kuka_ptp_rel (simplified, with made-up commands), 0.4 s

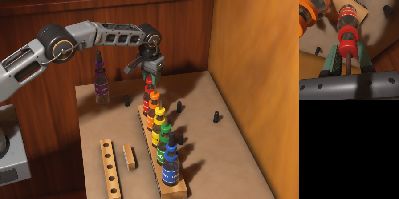R joints -11 60 50 2 65 -19, 682 128 215, 9 4 -100, -49 87 0, 32. Torso joints 554. Base. Camera 185 -1098 1178, 29 72 -63, 93 -37 0

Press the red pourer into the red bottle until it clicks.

PTP_REL {A1 0.00, A2 0.23, A3 -0.03, A4 0.02, A5 -0.19, A6 0.00}
GRIP(56.4)
